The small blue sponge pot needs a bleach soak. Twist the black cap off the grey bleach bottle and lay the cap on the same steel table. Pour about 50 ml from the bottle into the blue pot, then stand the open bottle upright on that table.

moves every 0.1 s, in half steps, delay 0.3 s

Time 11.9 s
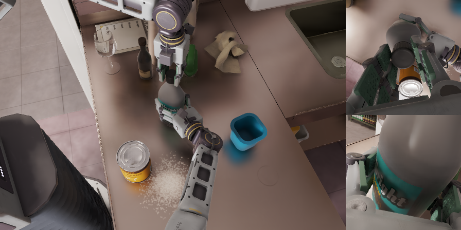C560 R500703381450517585586500550076e494649248 L500665380499600500598501478034e404600407

L498494501501440497500
L498494501502460499500
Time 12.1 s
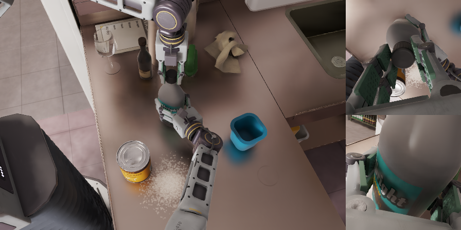C560 R500703381450517585586500550076e494649248 L500665380499600500599501511034e403598406

L498492501500476500500
L496492501500488500500
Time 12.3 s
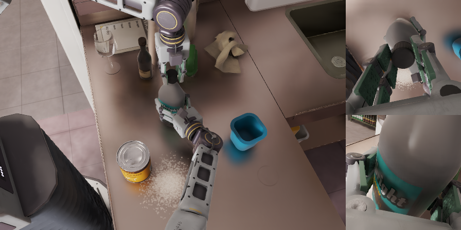C560 R500703381450517585586500550076e494648248 L500665380499600500594500535034e403596405

L496494501
hold
